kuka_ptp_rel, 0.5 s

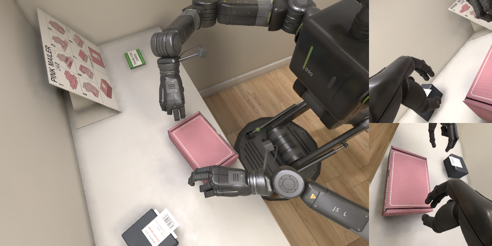R joints 98 36 -73 82 102 -74 -26, 569 -107 133, -1 -3 -100, 31 95 -3, 21, tips 15 31 124, 23 67 125, 6 67 125, -10 40 66, -21 39 59. L joints 94 58 -89 114 27 -33 58, 604 149 132, 55 -21 -81, -68 44 -58, 45, tips 15 -19 124, 24 -79 125, 7 -78 125, -10 -40 66, -22 -39 59. Torso joints 184. Base. Camera 696 302 781, -16 -48 -86, -92 40 -5

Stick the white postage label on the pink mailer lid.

R: PTP_REL {A1 -0.03, A2 -3.19, A3 2.17, A4 -11.01, A5 4.90, A6 -7.43, A7 -17.25}
R: GRIP(18.2)
R: SET_thumb({thumb_x 0.1, thumb_y 1.6, thumb_z -0.1})
R: SET_index({index_x 0.0, index_y -3.5, index_z -0.1})
R: SET_middle({middle_x 0.0, middle_y -2.1, middle_z -0.2})
L: PTP_REL {A1 -14.73, A2 -6.09, A3 8.46, A4 -4.38, A5 -28.03, A6 -15.04, A7 21.52}
L: GRIP(34.6)
L: SET_thumb({thumb_x 0.0, thumb_y -2.5, thumb_z -0.5})
L: SET_index({index_x 0.0, index_y 5.1, index_z -0.1})
L: SET_middle({middle_x 0.0, middle_y 5.7, middle_z -0.1})
L: SET_ring({ring_x 0.1, ring_y 0.1, ring_z 0.1})
